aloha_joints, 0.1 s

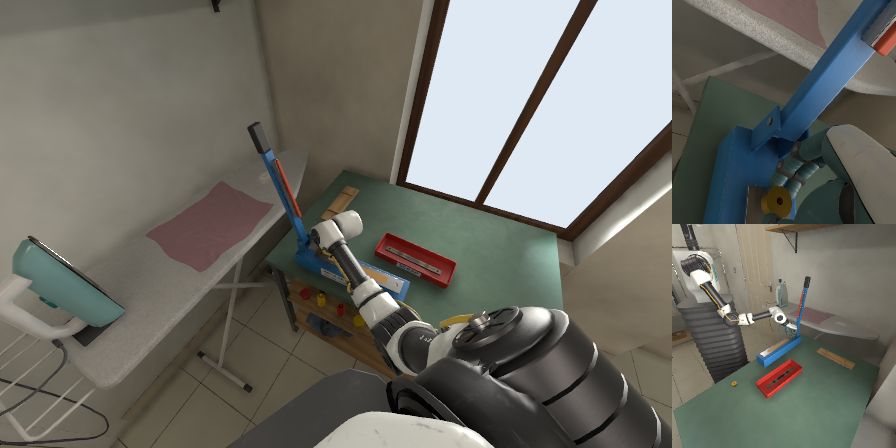R joints 18 11 81 17 -63 -10, 542 -295 97, 0 0 -100, 99 13 0, 19, tips 15 30 124, 24 64 125, 7 64 125, -10 43 56, -22 42 51. Torso joints 449. Base. Head -33 46. Camera 58 -47 793, 58 -37 -72, -54 -84 0
[0.310, 0.196, 1.417, 0.301, -1.093, -0.180, 0.20, 0.015, 0.030, 0.124, 0.024, 0.064, 0.125, 0.007, 0.064, 0.125, -0.010, 0.043, 0.056, -0.022, 0.042, 0.051, 0.449, 0.000, 0.000, 0.000, -0.569, 0.808]

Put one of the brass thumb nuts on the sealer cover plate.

[0.298, 0.086, 1.392, -0.104, -1.073, 0.314, 0.05, 0.017, 0.045, 0.119, 0.022, 0.056, 0.123, 0.006, 0.057, 0.123, -0.010, 0.043, 0.056, -0.021, 0.041, 0.052, 0.449, 0.000, 0.000, 0.000, -0.569, 0.807]
